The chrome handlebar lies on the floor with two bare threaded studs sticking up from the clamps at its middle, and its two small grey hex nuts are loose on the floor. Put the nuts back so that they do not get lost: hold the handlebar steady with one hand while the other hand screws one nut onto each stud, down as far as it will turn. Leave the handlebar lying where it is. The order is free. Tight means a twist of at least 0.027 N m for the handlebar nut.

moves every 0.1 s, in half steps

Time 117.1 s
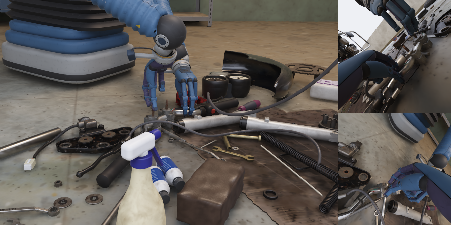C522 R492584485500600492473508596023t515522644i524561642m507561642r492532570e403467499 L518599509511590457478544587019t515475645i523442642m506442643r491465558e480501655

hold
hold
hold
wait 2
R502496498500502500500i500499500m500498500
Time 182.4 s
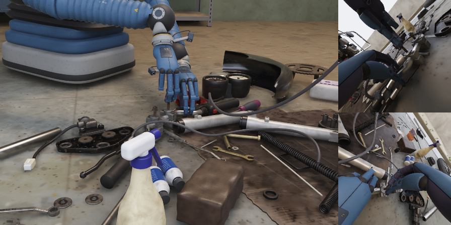C522 R503583497497599511520511403010t515529644i523555642m507553643r491533563e381507547 L518599509511590458478544587034t514483645i523433643m506434642r491469570e481501655

R500500502
hold
L500496500
hold
Lt500499500i500503500m500502500
R498500502 Lt500495500i500506500m500505500
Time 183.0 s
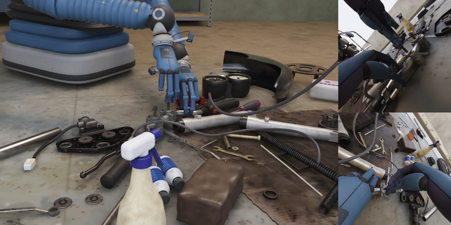C522 R503583497497599510520511403010t515529644i523554642m507553642r491533563e381507548 L518599509511590458478544587034t514483645i523434643m506434642r491469570e480501654

R498502502500502500500 L502496498t500492500i500509500m500509500
R498502502500506500500 Lt500490500i500506500m500505500
R498502502500510500500e511500504 Lt500496500i500500499m500502500
R498500502500520500500e519502512 Lt501495500i500504498m500503498
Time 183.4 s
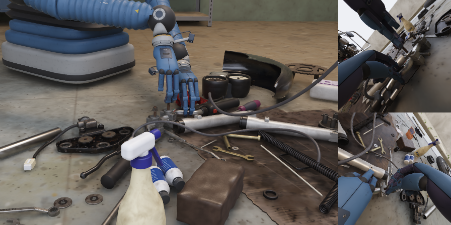C522 R503583497498599510516511402010t515529644i523554641m507553642r491533563e382507548 L518599509511590457478544587022t514477644i524439643m507440643r491469570e481500654

R498500502500536502500 Lt501485500i499510496m499508496r500499497
R499500504498568502500e560504530 Lt502475499i498515495m499513494r500500496
R501500504497598503500e585498530 Lt502473498m499513494r500500496
R501498504497610503500 L500496500t503473498i497515495m500514495r500499496
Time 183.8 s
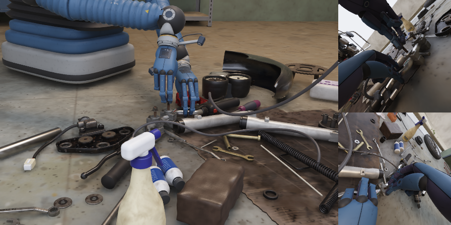C522 R503583498502599510470510405010t514528644i523555642m507553643r491533563e392508554 L518599509511590457478544587019t514474645i524440642m506441642r491468567e481501654

R501496504497614503500e616486552 Lm500514494r500499496
R501496504497614505500
R501496504497614505500 Lr500499497
R501498504497614505500e611460520 L498496500
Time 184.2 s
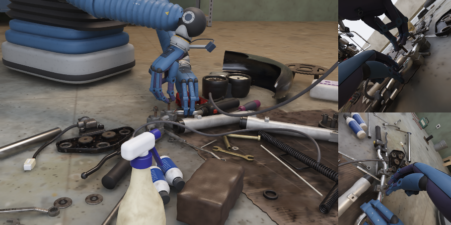C522 R503583498507600505409508459011t514528644i523555642m507552642r491533563e415504564 L518599509511590457478544587019t514474645i523440643m507441642r491467562e480500653

R501498504497606505500e592458498 Lr500499497
R501496504499566504500 Lr500499497
hold
R500498502500504502500 Lr500498498
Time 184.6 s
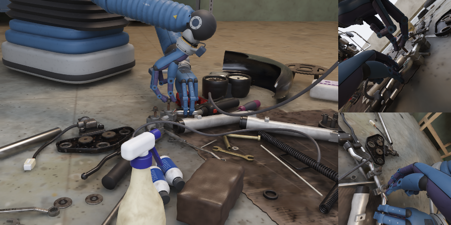C522 R503583498506600500401506508010t514528644i523555642m507551642r491533563e427499564 L518599509511590457478544587018t514474645i523440643m507441642r491466559e480500653

hold
hold
hold
hold
hold
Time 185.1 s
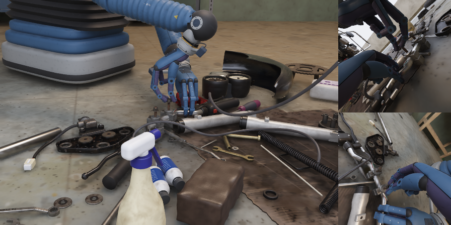C522 R504583498506600500401506509010t514528644i523555642m507551642r491533563e427499564 L518599509511590457478544587018t514474645i523440643m507441642r491464558e480500654

Rm500499499
R498496500500498500500t501502500i500499500 Lt502471497i498517493m499515493
R498494500500494500500t500499500i500501500m500501500
R498496500500482498500
R500496500500464498500t500499500i500501500m500502501
